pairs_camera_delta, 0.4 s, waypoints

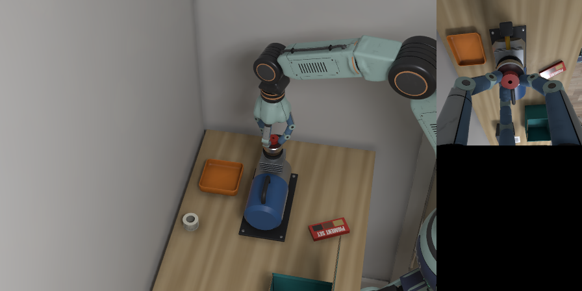R 140 -18 1884, 5 69 72, 66 52 -54, 23, tips 0 -20 147, 14 17 147, -16 1 145. Camera 1567, -4 -69 -72

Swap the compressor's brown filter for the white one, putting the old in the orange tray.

position x=+3 y=-2 z=+1 rotation rx=+2.1 ry=+26.8 rz=+27.7 grip=+15 thumb thumb_x=+0 thumb_y=-6 thumb_z=-1 index index_x=+9 index_y=-2 index_z=+0 middle middle_x=-9 middle_y=+12 middle_z=+1
